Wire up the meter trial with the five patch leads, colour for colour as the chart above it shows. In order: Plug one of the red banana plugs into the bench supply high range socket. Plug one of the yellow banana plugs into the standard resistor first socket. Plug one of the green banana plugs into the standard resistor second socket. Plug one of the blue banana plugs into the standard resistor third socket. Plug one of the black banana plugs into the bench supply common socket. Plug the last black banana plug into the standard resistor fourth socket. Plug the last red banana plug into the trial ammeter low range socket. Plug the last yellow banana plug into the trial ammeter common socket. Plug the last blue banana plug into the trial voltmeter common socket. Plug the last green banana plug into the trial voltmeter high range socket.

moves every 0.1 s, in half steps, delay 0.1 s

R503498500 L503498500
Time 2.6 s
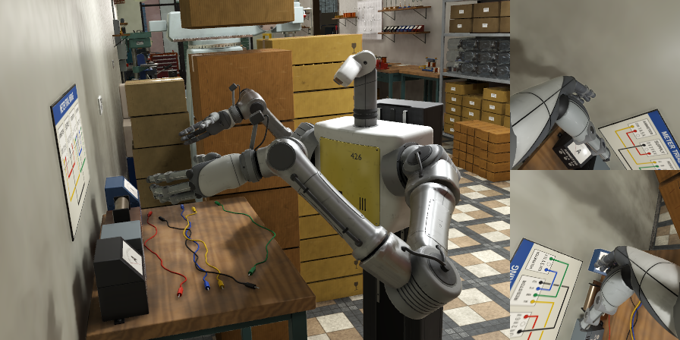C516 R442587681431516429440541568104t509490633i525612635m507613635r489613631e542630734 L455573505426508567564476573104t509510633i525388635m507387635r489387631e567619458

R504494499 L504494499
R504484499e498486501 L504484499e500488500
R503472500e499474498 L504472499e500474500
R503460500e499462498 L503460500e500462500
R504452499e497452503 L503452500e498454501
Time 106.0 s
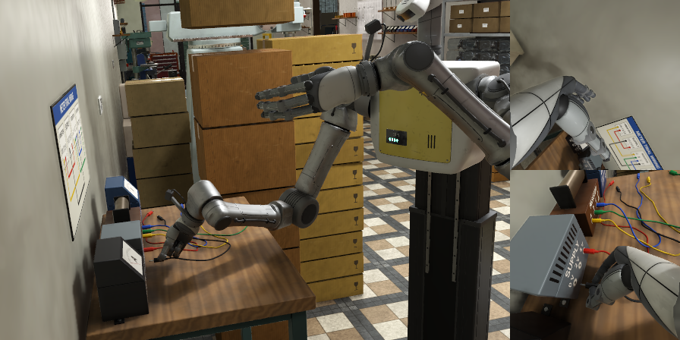C516 R424660585445571456484542589000t518538622i519560624m507548568r489547560e526642628 L510535500420508559556476579104t509510633i525388635m507387635r489387631e626580465

Rt501505499i501495498
Rm500500501r500499501
R496498501t501507498i501493497
R490496501
R489496502m500500499r500500499
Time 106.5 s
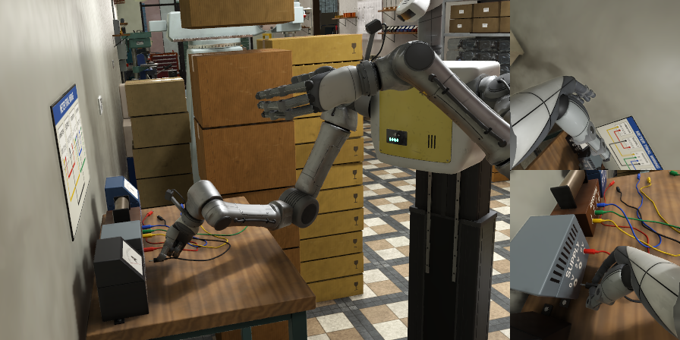C516 R423660585445571456483542589001t518538623i519561624m507548569r489546561e525641628 L510535500420508559556476579104t509510633i525388635m507387635r489387631e626580465

R490496501
R492496499500502500500
R493496498
R494498500
R493500501
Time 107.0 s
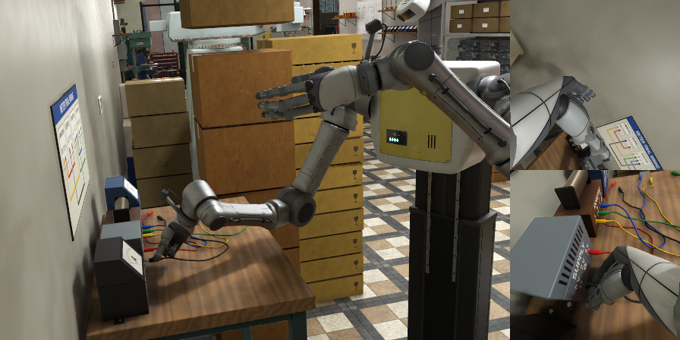C516 R420660585445571457484542589001t518538623i519561624m507548568r489546560e523640627 L510535500420508559556476579104t509510633i525388635m507387635r489387631e626580465

R494498500
R497498500
hold
Ri501493497
Rm500501500
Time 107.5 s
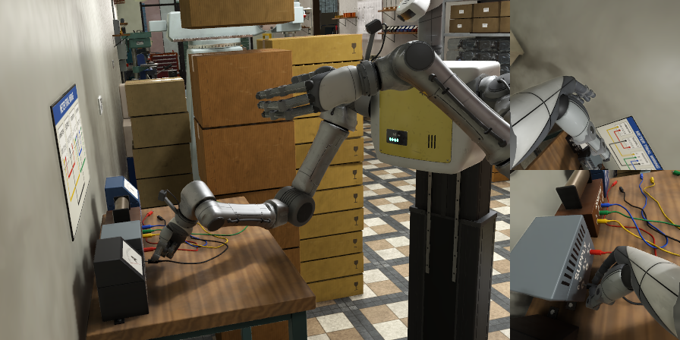C516 R419660585445571457484542589000t518538622i519560624m507548568r489546560e523640627 L510535500420508559556476579104t509510633i525388635m507387635r489387631e626580465

R501494502
R501490502
R498490501
R497494500t501508497
R494496500t501507497
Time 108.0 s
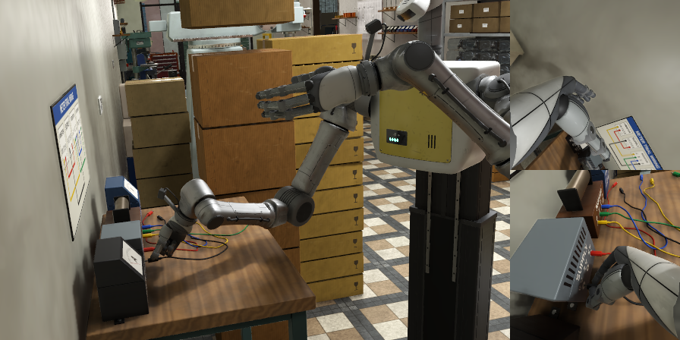C516 R419659585445571457484542589000t518538623i519560624m507549568r489546560e522639626 L510535500420508559556476579104t509510633i525388635m507387635r489387631e626580465

R494498500
Rt501509497i502492496
Rt501507498i502493497
R500498500t501509497i502492496
Rt501510496i501490494
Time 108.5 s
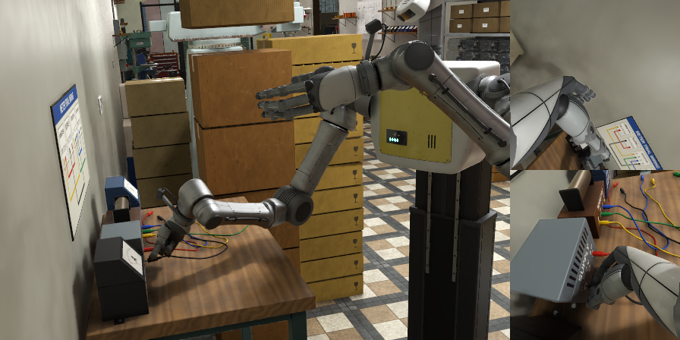C516 R418659584445571457484542589000t518538622i520560624m507549568r489546560e521639626 L510535500420508559556476579104t509510633i525388635m507387635r489387631e626580465

Rt501511496i501489494
Rt501513495i502487493
R501498502t501511496i502489494
Rt501512496
Rt501506498i501494497
Rt500500499i500500501
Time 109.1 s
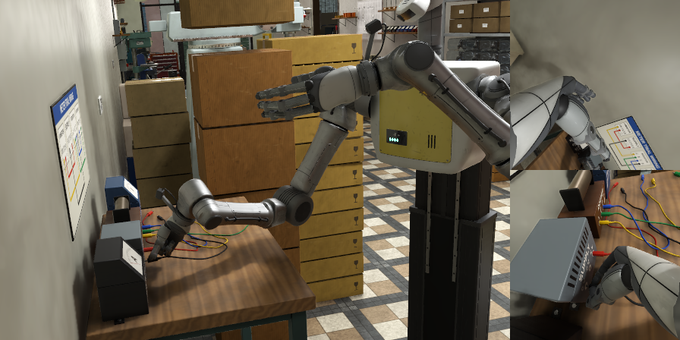C516 R418659584445571457484542589000t518538623i519560624m507549568r489546560e521639626 L510535500420508559556476579104t509510633i525388635m507387635r489387631e626580465

R501500502t500499500i500501500
Rt500499500
Rt500498500i500502499
Rt499497500i499504500m500499502r500499502
Rt499494500i499507500m500498507r500499506
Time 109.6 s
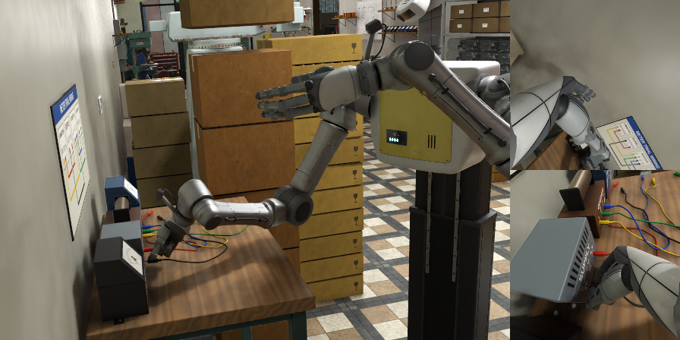C516 R418659584445571457484542589003t517536622i519563624m507549568r489546560e521639626 L510535500420508559556476579104t509510633i525388635m507387635r489387631e626580465

Rt499494500i499508500m500498508r500497507
Rt499496500m499499508r500498507
Rt500499500m499500506r500499505
hold
Rr500500502
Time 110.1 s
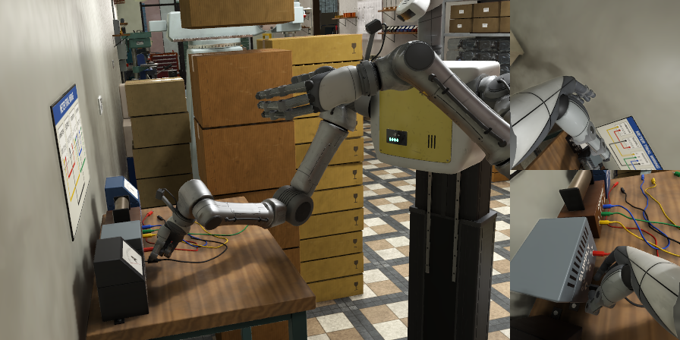C516 R418659584445571457484542589012t516531622i518571624m507547579r489543570e521639626 L510535500420508559556476579104t509510633i525388635m507387635r489387631e626580465

hold
hold
R504502502
R508506501
R511508501500498500500
R510508499
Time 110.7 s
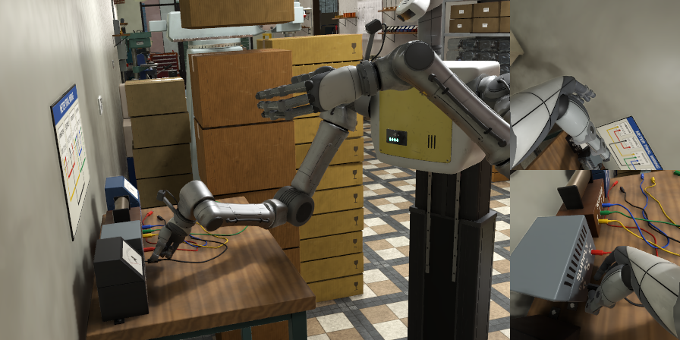C516 R419661584445571457484542589012t516531622i518571624m506547579r489543571e523640627 L510535500420508559556476579104t509510633i525388635m507387635r489387631e626580465

R507506499
hold
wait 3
R503496503
hold
hold
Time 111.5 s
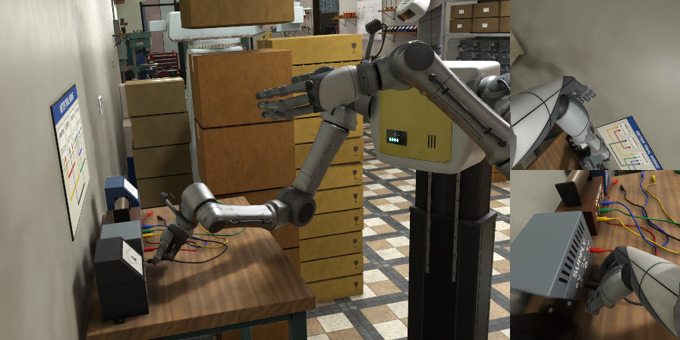C516 R420661584445571456483542589012t516531622i518571624m506547579r489543571e523640627 L510535500420508559556476579104t509510633i525388635m507387635r489387631e626580465

R503498500t500501500i500499500
Rt501504500i501496500
Rt501505500i501494500
Rt501505500
Rt501505500i500494500
Rt501505500i500494500
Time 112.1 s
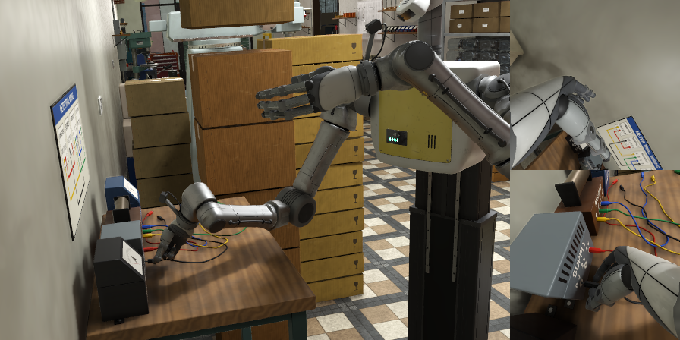C516 R420661584445571456483542589003t517537623i519565624m506547579r489543571e523640627 L510535500420508559556476579104t509510633i525388635m507387635r489387631e626580465

Rt500500499i500494500
Rt501505498i501495497
Rt501513495i502487493m500500498r500501498
Rt502522492i504481488m500500496r500500497
Rt502523490i504479487r500500497
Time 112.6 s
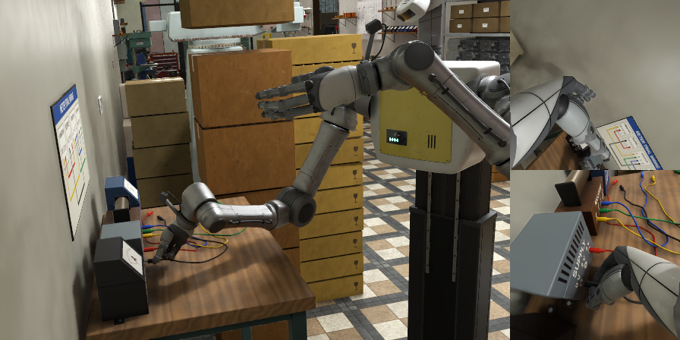C516 R420661584445571456483542589000t518539622i519562624m507547577r489544569e523640627 L510535500420508559556476579104t509510633i525388635m507387635r489387631e626580465

R503496500t502522490m500500497r500500497
Rt502522490i504479487m500500497r500500497
Rt502521491m500500497r500500497
Rt502521491m500500497r500501497
Rt502521491m500500497r500501497
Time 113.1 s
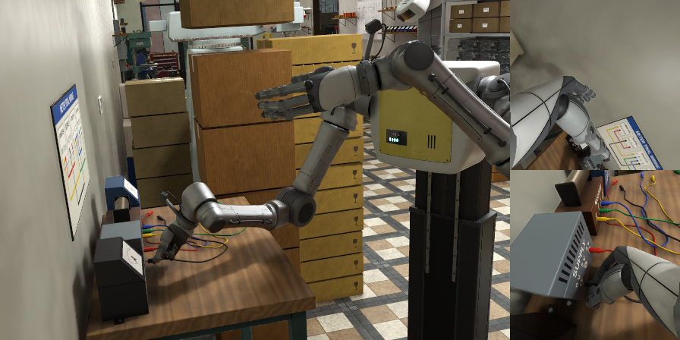C516 R420661584445571456484542589000t518540622i519562624m507547572r489544565e523640627 L510535500420508559556476579104t509510633i525388635m507387635r489387631e626580465

R501496502t502522491m500500497r500501497
R498494501t502522491m500501497r500501497
R496494501t502521491
R492496499t502521490r500501499
R490496498t502522490m500501499r500501499
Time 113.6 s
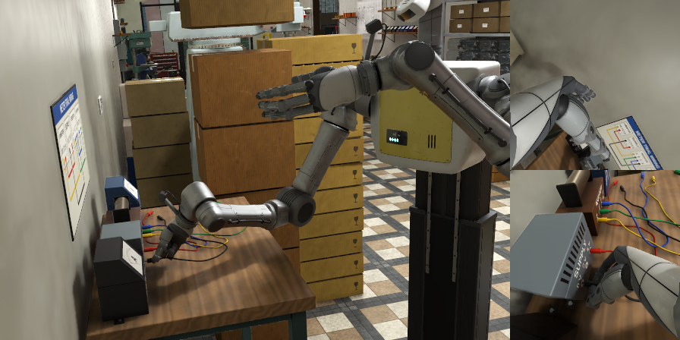C516 R419661584445571456484542589000t518540622i519562624m507548568r489546561e523640626 L510535500420508559556476579104t509510633i525388635m507387635r489387631e626580465

R489498499t502522491
R487498498t502521491
R485498497t502521491
R489500499t502521491
Rt502521491
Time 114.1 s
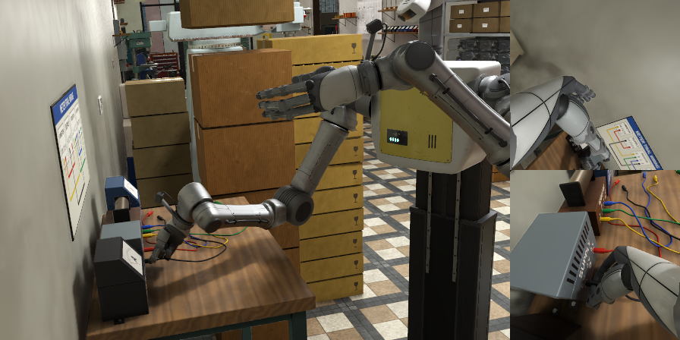C516 R417661583445571456484542589000t518540621i519562623m507549568r489546560e521639625 L510534500420508559556476579104t509510633i525388635m507387635r489387631e626580465

Rt502521491
Rt502521491
Rt502521491
R493498501t502518493i504482490m500500501r500500501
R496498501t500507498i501493496m500499506r500498505
Rt499495501i500505500r500499507
R498498501t499492501i499508500m500499510r500498509
R503498503t499491501i499508501
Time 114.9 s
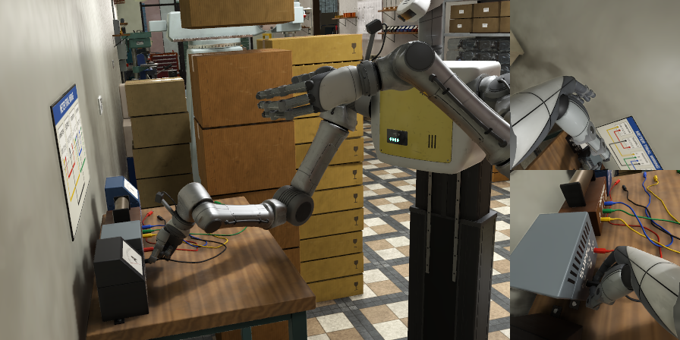C516 R417661583445571456483542589007t517534622i518568623m507547577r489544569e521639625 L509535500420508559556476579104t509510633i525388635m507387635r489387631e626580465

Rm500500505r500499506
R510486502t500498500i500501500m500500502e497498505
R514470504r500500503
R517466504495494507500t500501500r500500501
R518472503492484518500r500500499
